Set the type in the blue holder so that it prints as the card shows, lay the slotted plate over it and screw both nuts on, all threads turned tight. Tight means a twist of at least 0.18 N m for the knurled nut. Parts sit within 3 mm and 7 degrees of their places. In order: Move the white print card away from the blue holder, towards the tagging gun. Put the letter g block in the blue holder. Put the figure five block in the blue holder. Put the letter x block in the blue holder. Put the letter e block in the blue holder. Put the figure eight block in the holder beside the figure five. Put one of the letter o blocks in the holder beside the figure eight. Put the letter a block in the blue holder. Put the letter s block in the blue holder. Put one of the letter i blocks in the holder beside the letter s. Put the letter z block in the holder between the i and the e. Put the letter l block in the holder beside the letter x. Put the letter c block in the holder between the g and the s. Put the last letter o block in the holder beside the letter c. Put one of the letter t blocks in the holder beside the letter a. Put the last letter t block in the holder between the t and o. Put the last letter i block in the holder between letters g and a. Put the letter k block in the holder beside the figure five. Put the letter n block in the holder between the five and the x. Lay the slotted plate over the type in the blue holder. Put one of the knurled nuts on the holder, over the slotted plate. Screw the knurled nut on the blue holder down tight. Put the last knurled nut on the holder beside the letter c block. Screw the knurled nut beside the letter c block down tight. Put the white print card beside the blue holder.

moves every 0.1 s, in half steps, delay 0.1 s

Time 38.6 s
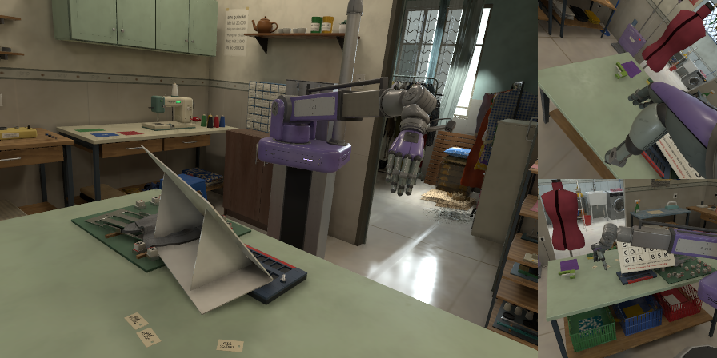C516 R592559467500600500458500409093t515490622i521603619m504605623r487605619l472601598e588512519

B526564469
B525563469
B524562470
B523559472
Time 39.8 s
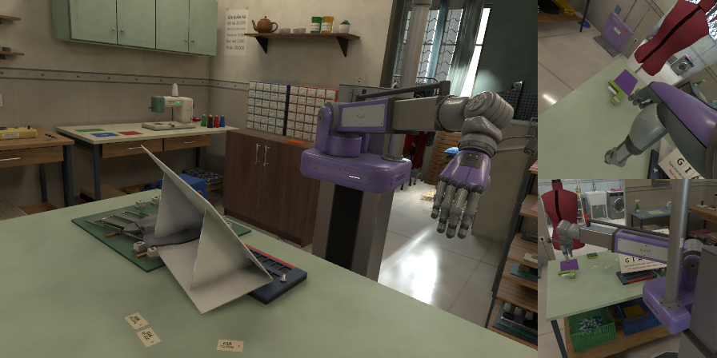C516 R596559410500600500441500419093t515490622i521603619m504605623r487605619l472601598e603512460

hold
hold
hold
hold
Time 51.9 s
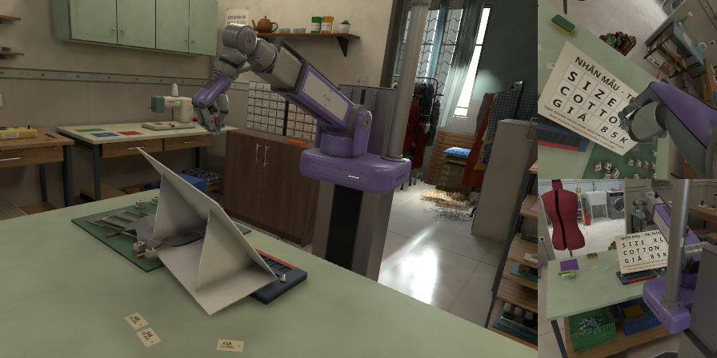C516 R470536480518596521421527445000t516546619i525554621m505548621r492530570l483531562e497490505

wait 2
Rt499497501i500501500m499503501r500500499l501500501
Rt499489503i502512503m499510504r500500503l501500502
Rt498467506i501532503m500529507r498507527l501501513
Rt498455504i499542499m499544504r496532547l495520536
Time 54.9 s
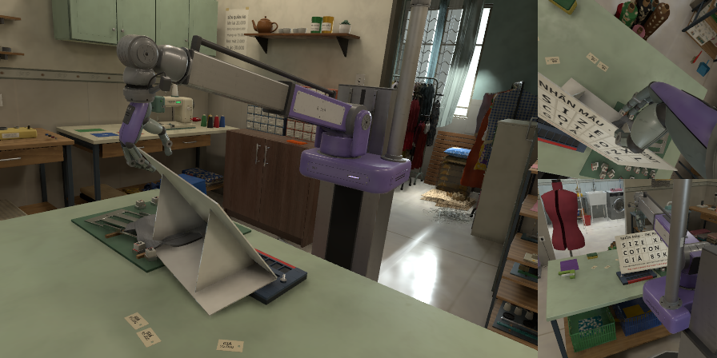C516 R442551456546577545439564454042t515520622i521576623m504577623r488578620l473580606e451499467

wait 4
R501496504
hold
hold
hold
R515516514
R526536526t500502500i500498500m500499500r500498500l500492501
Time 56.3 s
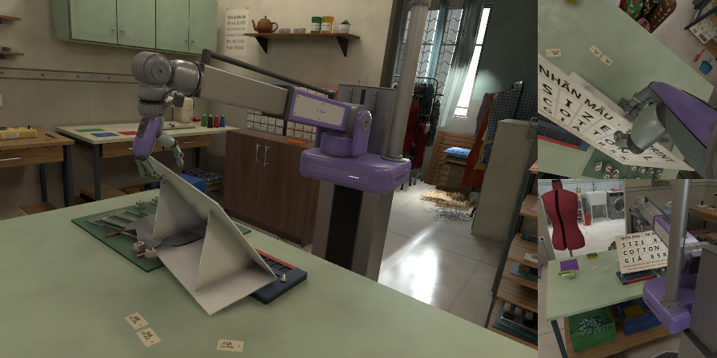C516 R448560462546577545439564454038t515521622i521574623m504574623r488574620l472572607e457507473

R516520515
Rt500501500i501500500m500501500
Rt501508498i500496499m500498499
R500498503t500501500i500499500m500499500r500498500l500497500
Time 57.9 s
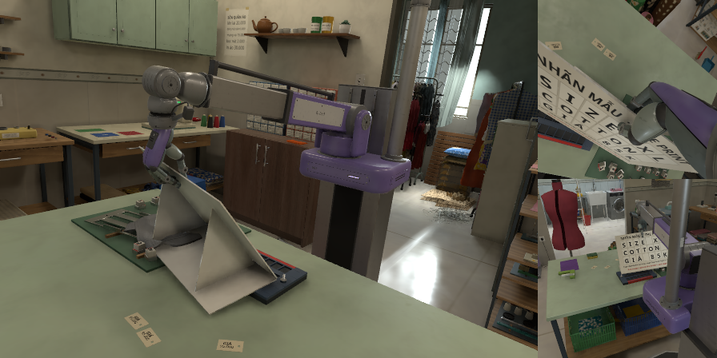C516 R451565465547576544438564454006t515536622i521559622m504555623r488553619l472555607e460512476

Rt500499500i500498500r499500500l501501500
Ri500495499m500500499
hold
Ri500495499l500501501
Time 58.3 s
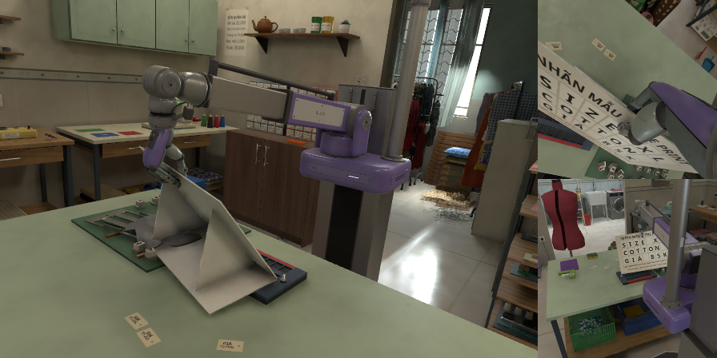C516 R451565465547576544438564454004t515536622i521557622m504553623r487553619l473555607e460512476

Rt501507498m500498500r501499500l500506501
Rt502521491i499491497m500494498r501497499l500504501
Rt504532483i499485494m501490496r501495498l500499500
Rt505534481i499484493m501489494r501494497
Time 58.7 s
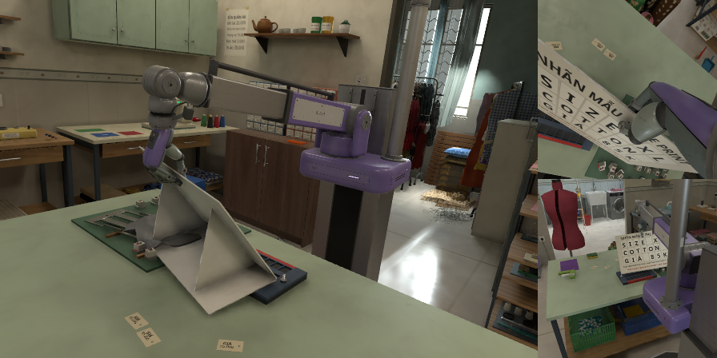C516 R451565465547576544438564454000t515539621i521552620m504553623r487553620l473559608e460512476

Rt505535480i497483492m501487494
Rl500498500
Ri499482491m501486493
Rr501496498l501498500
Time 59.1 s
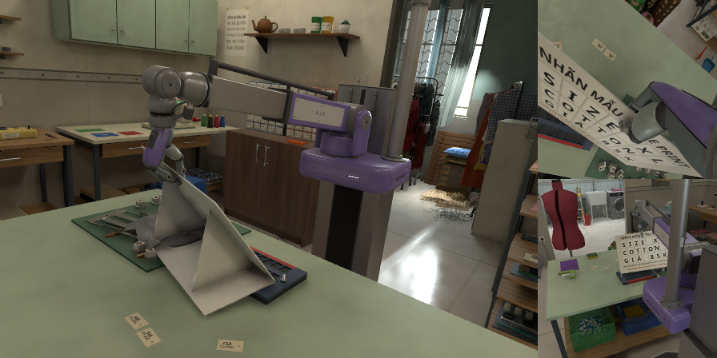C516 R451565465547577544439564454000t515540622i521552620m503552623r488552619l472555607e460512476

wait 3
R506494505500500503500
R511490509496500505500
R517486513494500509500
R521482515493498510500
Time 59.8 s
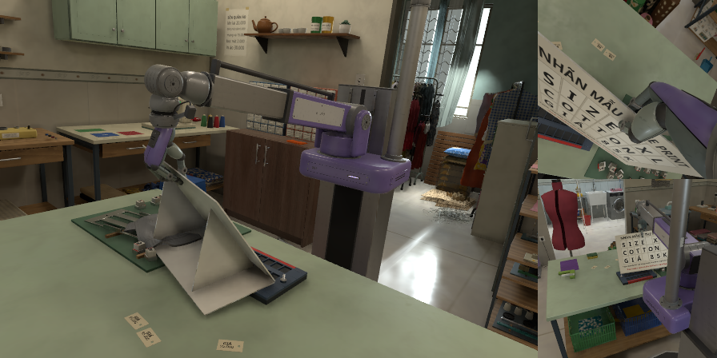C516 R452564465545578544437563453000t515540622i522552620m504552623r488552619l473554607e462511477

R523478518491498511500
R525478521491500511500
R528476522491500511500m502485492r500498499l500499500
R528474522491500511500
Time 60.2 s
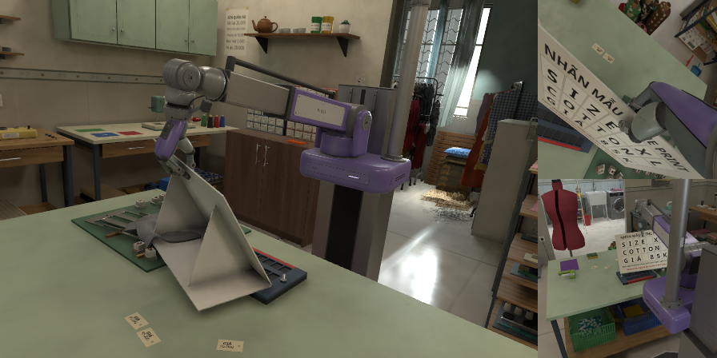C516 R456561468539584539433554449000t516540622i522553620m504552623r488551618l473554607e471508484

R525476521491498511500
R526476523492498513500
R528476522492498513500
R528476522491500511500
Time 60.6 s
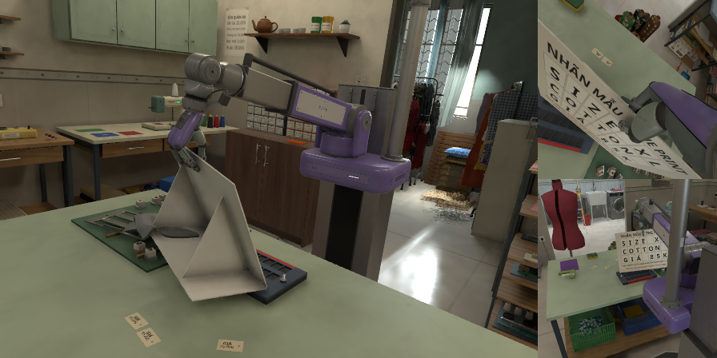C516 R462557472531589534429545446000t516540622i522553620m503551623r488551618l473553607e481504492

R526480518493500510500
R523482518493500510500i497481491m503485491r500499500l500499500
R518484514493498507500
R512488513496500505500
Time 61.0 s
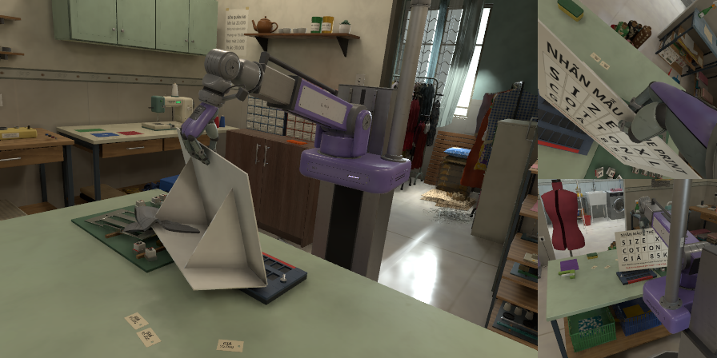C516 R467553476523593528426535443000t516540622i522553620m503551623r488551618l473553607e490502499

R506492508
R502496503500500500500
hold
Rm503484491l500499500
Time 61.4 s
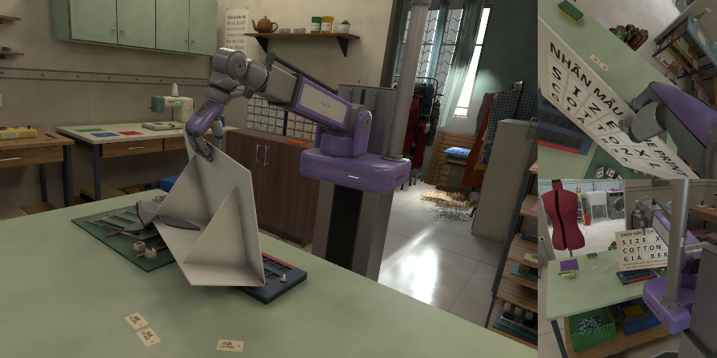C516 R468552477521594526425533442000t516540622i521553621m503551623r488550618l473552607e493502501

hold
hold
hold
hold
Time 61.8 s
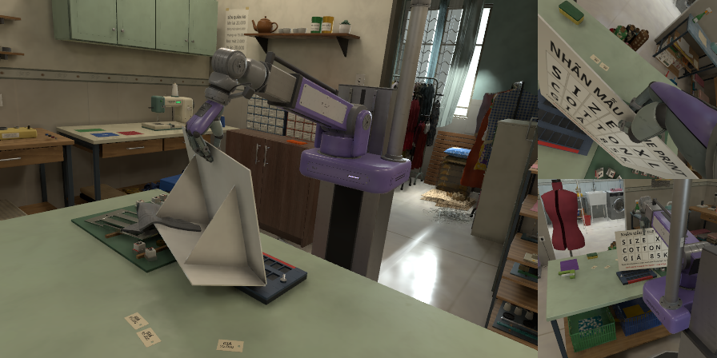C516 R468552477521594526426533442000t516540622i521553621m503551623r488550618l473551606e493502501

Rm502484490r500501500l500499500
hold
Rt504533480r500498499
hold
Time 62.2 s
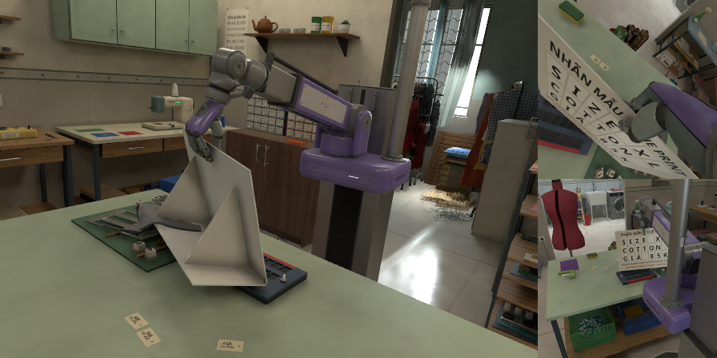C516 R468552477521594526426533442000t516540622i521553621m504551623r488551618l473550606e493502501

hold
hold
hold
hold
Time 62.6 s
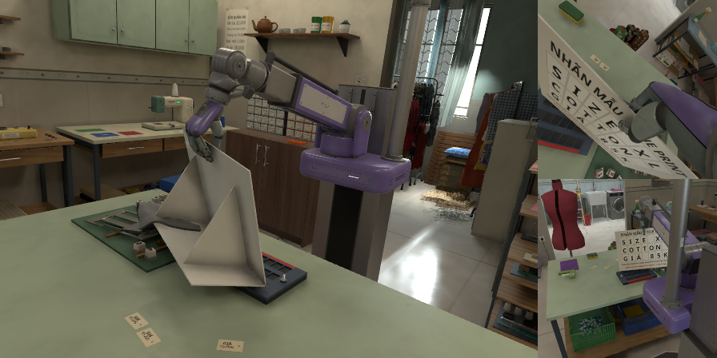C516 R468552477521594526426533442000t516540622i521553621m504551623r488550618l473550606e493502501

hold
hold
hold
hold
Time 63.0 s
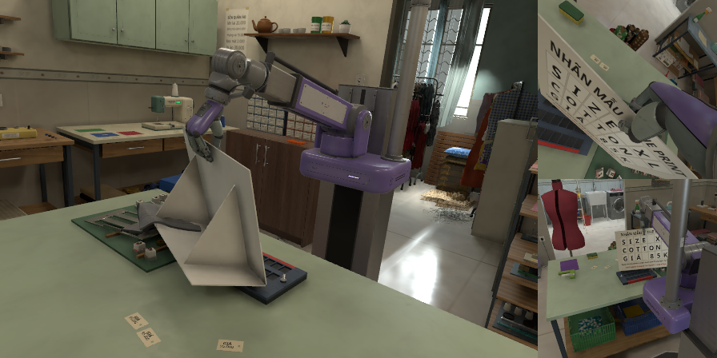C516 R468552477521594526426533442000t516540622i521553620m504551623r488550618l473550606e493502501

hold
hold
hold
hold
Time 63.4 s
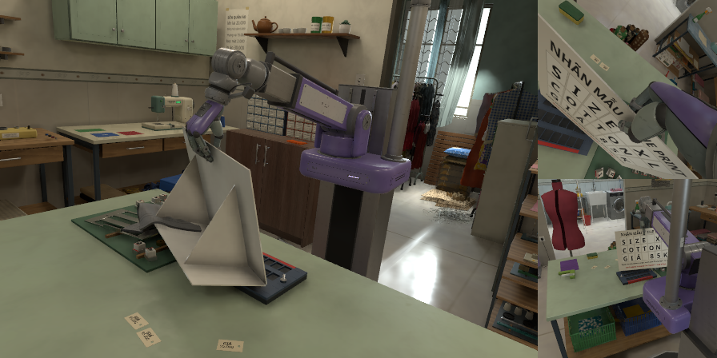C516 R468552477521594526426533442000t516540622i521553620m504551623r488550618l473550606e493502501

hold
R500488503
R500478503t503533481m501483490l500499500
R501468502
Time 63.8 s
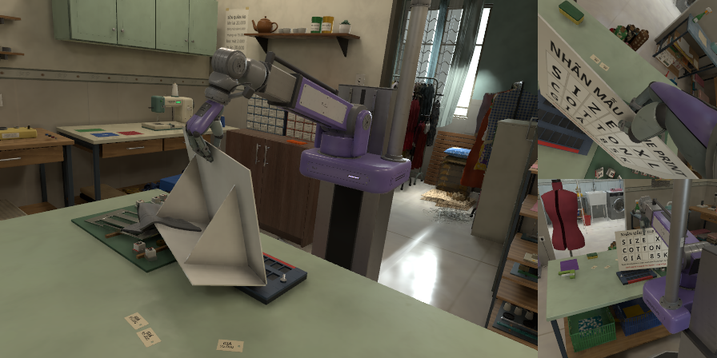C516 R468552477521594526426533442000t516540622i521553620m504551623r488550618l473550606e493501501

R501464502
R501458502
R500452503
R500448503
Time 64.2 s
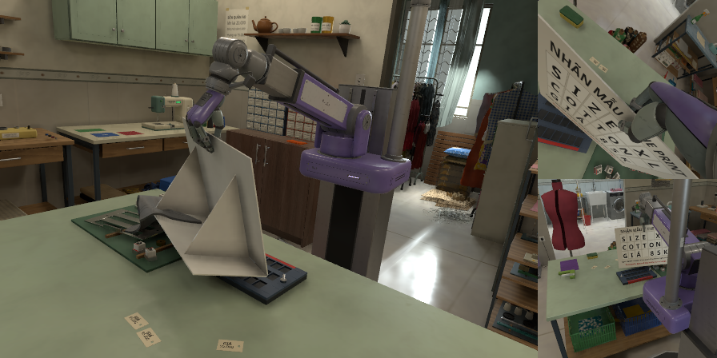C516 R469545477521594526425533442000t516540622i521553620m504551623r488550618l473549606e493496501

R500446503
R500446503
R500446503
R501446502t502533481m501482489l500499500
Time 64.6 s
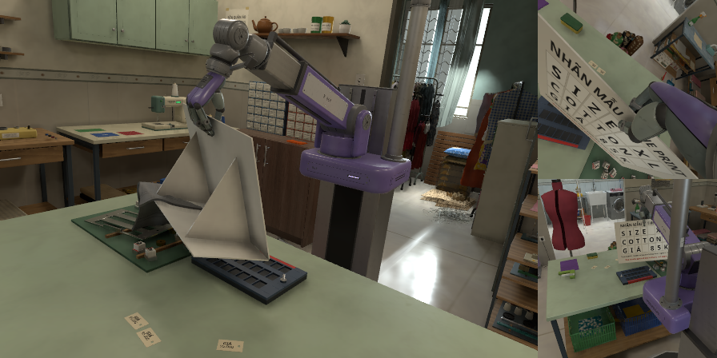C516 R468534477521594526425533442000t516540622i521553620m504551623r488550618l473549606e492487501

R501446502
R498448501
R498450501
R500456503
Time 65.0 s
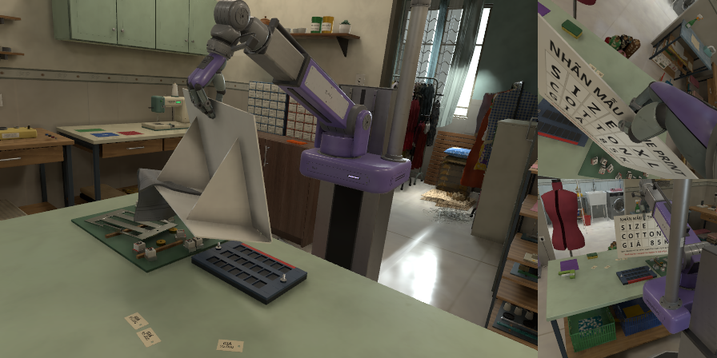C516 R468524477521594526425533442000t516540622i521553620m505551623r488550618l472548606e492478500

R501460502
R501468502
R501476502
R500484503
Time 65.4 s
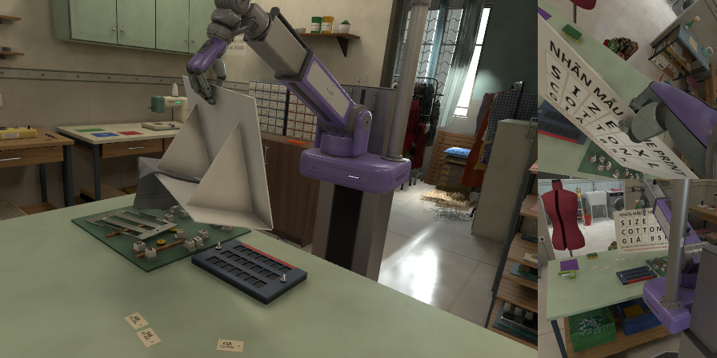C516 R468516477521594526426533442000t516540622i521553620m505551623r488550618l472548606e491471499

hold
hold
hold
hold
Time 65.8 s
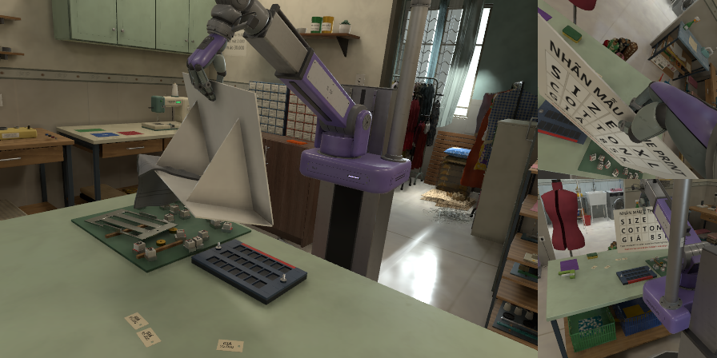C516 R468514477521594526426533442000t516540622i521553620m505551623r488550618l472548606e491469499

hold
hold
hold
hold
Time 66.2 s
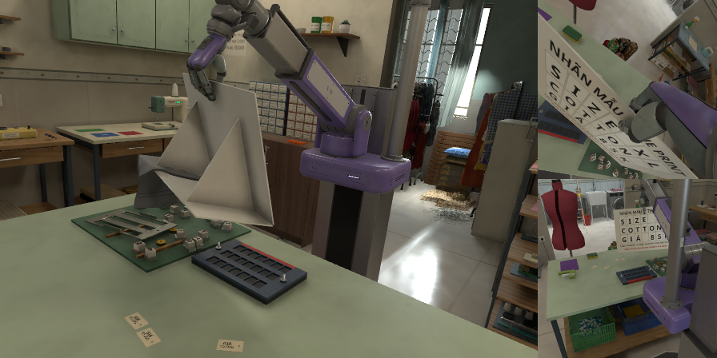C516 R468514477521594526426533442000t516540622i521553620m505551623r488550618l472548606e491470499

hold
hold
Rm501481488
hold
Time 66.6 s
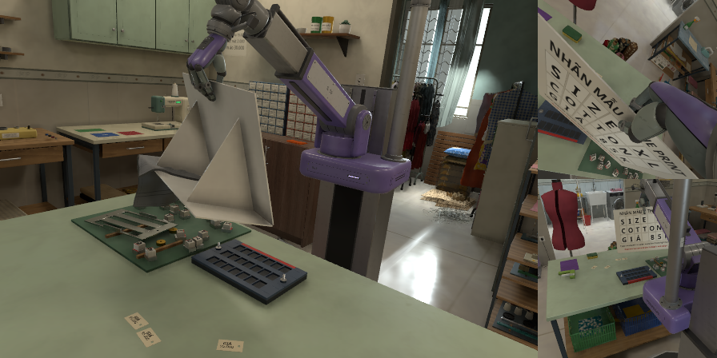C516 R468514477521594526426533442000t516540622i521553620m505551623r488550618l472548606e491470499

hold
hold
hold
hold
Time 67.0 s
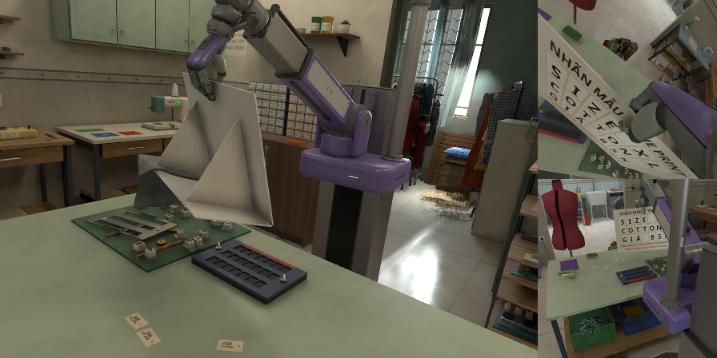C516 R468514477521594526426533442000t516540622i521553620m504551623r488550618l472548606e491470499

hold
hold
hold
hold
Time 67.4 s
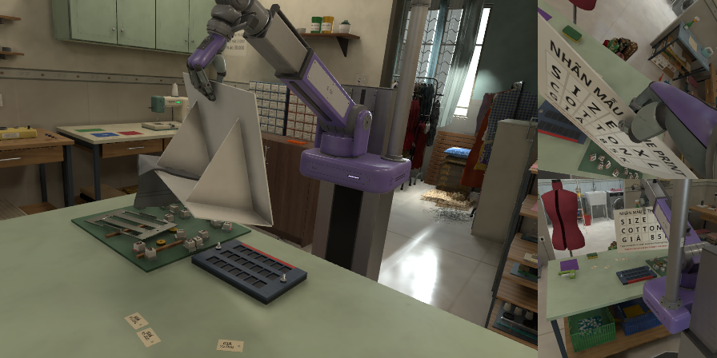C516 R468514477521594526426533442000t516540622i521553620m504551623r488550618l472548606e491470499

hold
hold
hold
hold
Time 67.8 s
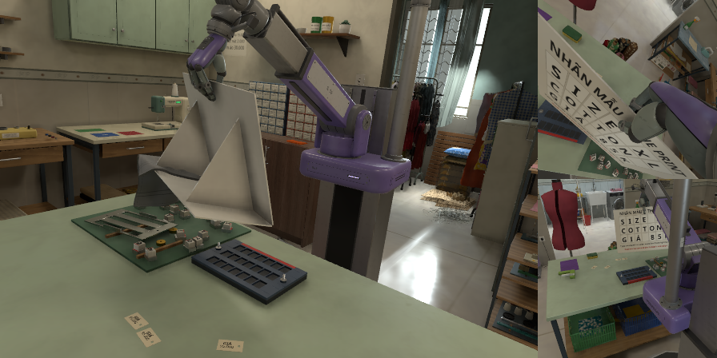C516 R468514477521594526426533442000t516540622i521553620m504551623r488550618l472548606e491470499

hold
hold
hold
Rt501533481m502480487r501499500
R503492500
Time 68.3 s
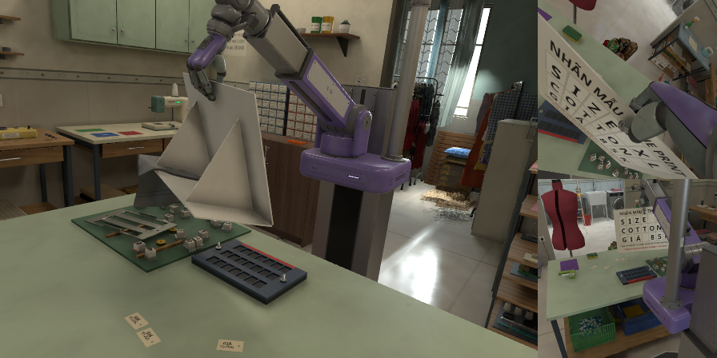C516 R468514477521594526426533442000t515540622i521553620m504551623r488550618l472548606e491470499

R507486500500498500500
R512480496500496500500
R521480492500494500500
R532482487500490500500
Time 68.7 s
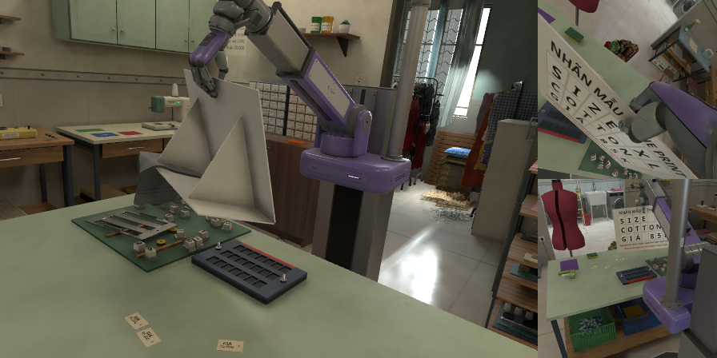C516 R470512476521594527427533440000t515540622i521553620m504551623r488550618l472548606e492468499

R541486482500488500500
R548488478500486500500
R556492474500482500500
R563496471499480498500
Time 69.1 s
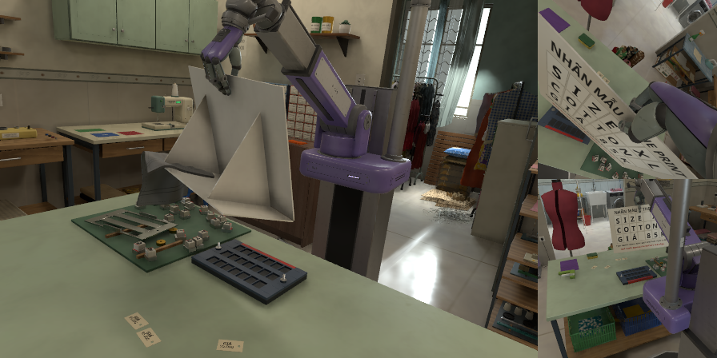C516 R479510472518594528432533434000t515540622i521553620m504551623r488550618l472548606e498466496

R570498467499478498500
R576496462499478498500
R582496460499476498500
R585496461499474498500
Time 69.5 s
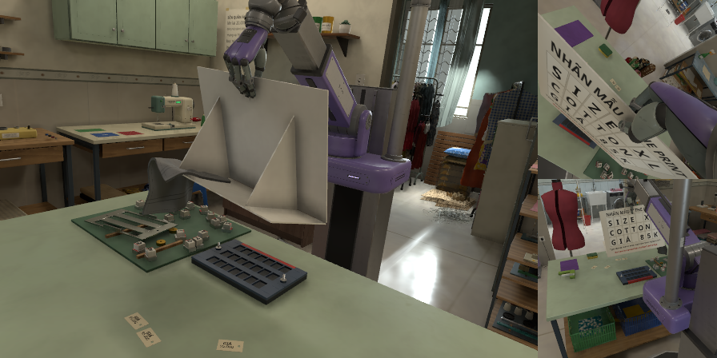C516 R494510464514594530444533424000t515540622i521553620m504550623r488550618l472548606e509466491

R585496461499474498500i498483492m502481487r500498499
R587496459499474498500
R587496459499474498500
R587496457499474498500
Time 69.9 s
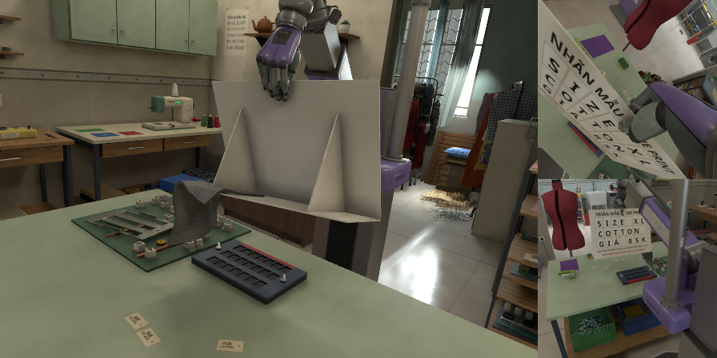C516 R512510455508594532459533415000t515539622i522552620m504550622r488549618l472548606e523466485

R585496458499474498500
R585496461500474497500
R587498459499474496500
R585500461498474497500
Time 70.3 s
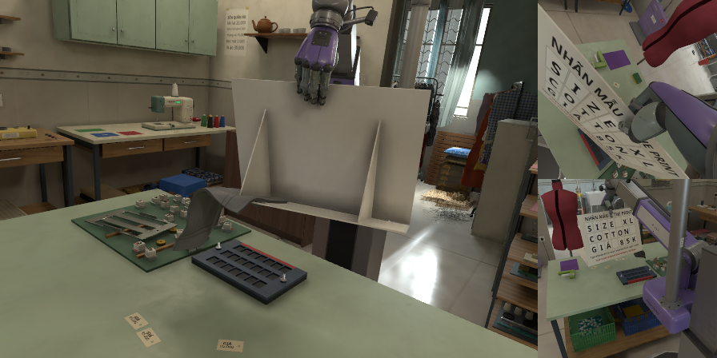C516 R530510446502594534477533409000t515539622i522552620m504550622r488549618l472548606e536466478

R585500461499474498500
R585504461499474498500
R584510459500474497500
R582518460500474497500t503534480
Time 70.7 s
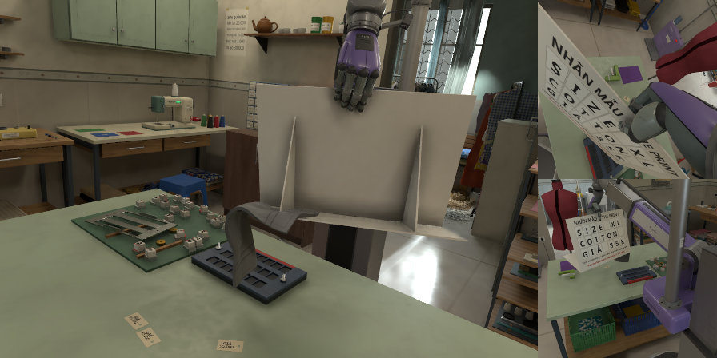C516 R548511437497594533495533406000t515539622i522552620m504550622r488549618l472548606e549466470

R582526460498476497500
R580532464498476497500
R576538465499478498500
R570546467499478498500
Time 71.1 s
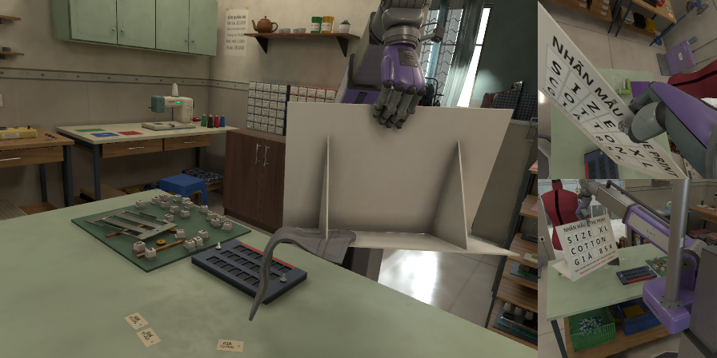C516 R565518428492594532512533406000t515539622i522552620m504550622r488549618l472548606e561471462

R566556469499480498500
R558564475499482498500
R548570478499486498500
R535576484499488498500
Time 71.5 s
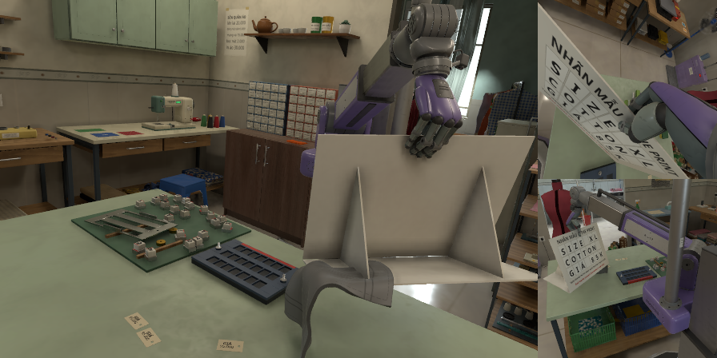C516 R578530422488594531525533409000t515539622i522552620m504550622r488549618l472548606e572481455

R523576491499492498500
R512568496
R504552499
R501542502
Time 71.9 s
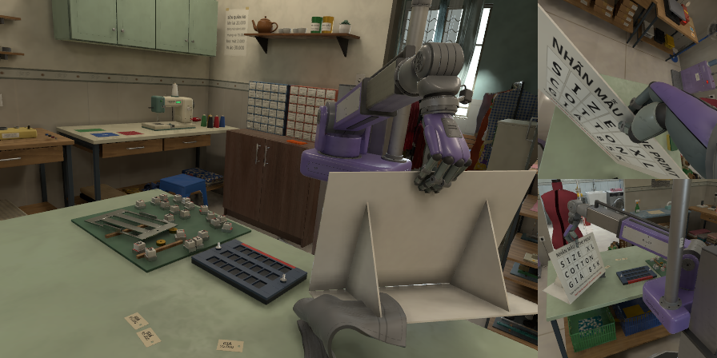C516 R583546419487594530530533410000t515539622i522552620m504550622r488549618l472548606e576495452

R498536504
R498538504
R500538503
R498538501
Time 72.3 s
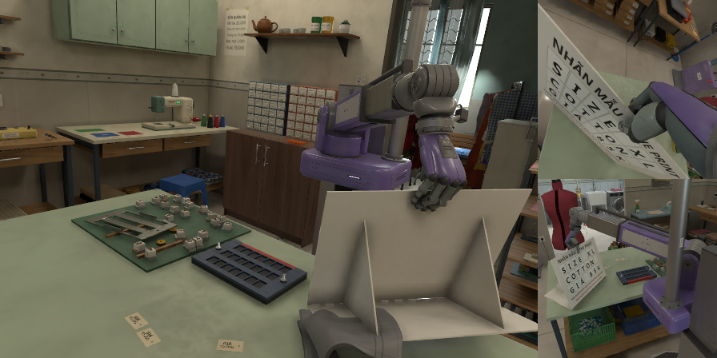C516 R583555419487594530530533410000t515539622i522552620m504549622r488549618l472548606e576503453

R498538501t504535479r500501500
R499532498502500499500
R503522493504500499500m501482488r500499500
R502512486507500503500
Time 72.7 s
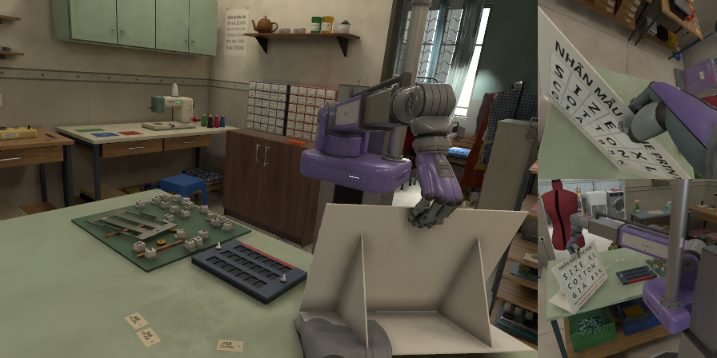C516 R583563419487594531530533411000t515539622i522552620m504549622r488549618l472548606e576510452

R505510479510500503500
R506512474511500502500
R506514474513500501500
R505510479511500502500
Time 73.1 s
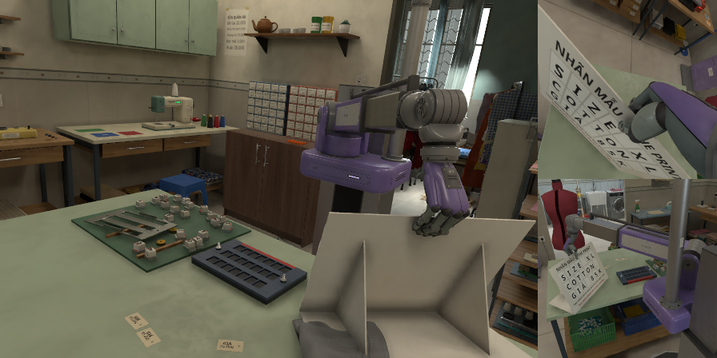C516 R584565414486591538529540413000t515539622i522552620m505549622r488548618l472548606e577511444

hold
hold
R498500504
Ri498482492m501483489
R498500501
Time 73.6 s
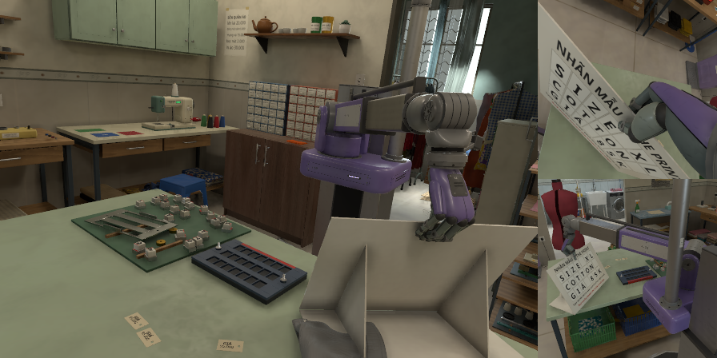C516 R584566412485590542529544415000t515539622i522552620m505549622r488548618l472548606e579512438

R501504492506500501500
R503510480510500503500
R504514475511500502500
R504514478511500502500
